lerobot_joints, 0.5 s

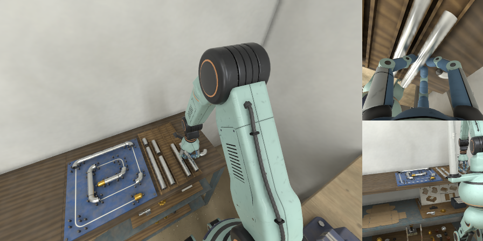R joints 8 30 120 2 22 80, 394 -56 839, 0 0 -100, 1 -100 0, 21, tips 0 -24 146, 11 11 143, -11 11 143. Torso joints 276. Base. Camera 45 173 1528, 63 -32 -71, -45 -89 0
{"j1.pos": 7.6, "j2.pos": 29.6, "j3.pos": 120.3, "j4.pos": 2.4, "j5.pos": 22.5, "j6.pos": 79.7, "grip.pos": 15, "thumb_x.pos": 0.0, "thumb_y.pos": -24.1, "thumb_z.pos": 146.1, "index_x.pos": 11.0, "index_y.pos": 11.1, "index_z.pos": 142.9, "middle_x.pos": -11.3, "middle_y.pos": 10.9, "middle_z.pos": 142.9, "t1.pos": 276.3, "forward.pos": 0.0, "left.pos": 0.0, "turn_left.pos": 0.0}

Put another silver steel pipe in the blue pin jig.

{"j1.pos": 0.6, "j2.pos": 25.3, "j3.pos": 117.1, "j4.pos": 0.4, "j5.pos": 29.2, "j6.pos": 88.5, "grip.pos": 4, "thumb_x.pos": 0.0, "thumb_y.pos": -11.4, "thumb_z.pos": 141.1, "index_x.pos": 6.6, "index_y.pos": 4.0, "index_z.pos": 139.6, "middle_x.pos": -6.2, "middle_y.pos": 3.0, "middle_z.pos": 139.0, "t1.pos": 276.3, "forward.pos": 0.0, "left.pos": 0.0, "turn_left.pos": 0.0}
